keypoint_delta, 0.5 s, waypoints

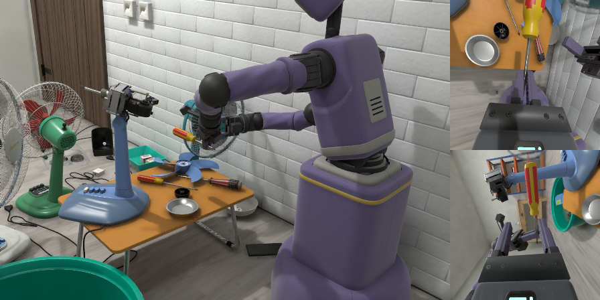R -21 533 1460, -89 0 -46, 0 100 0, 46. L -40 551 1349, -8 85 52, 69 -33 64, 5. Camera 1053, 1 39 92, 100 -3 0

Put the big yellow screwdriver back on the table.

R535500518 L507532458451496495468494494
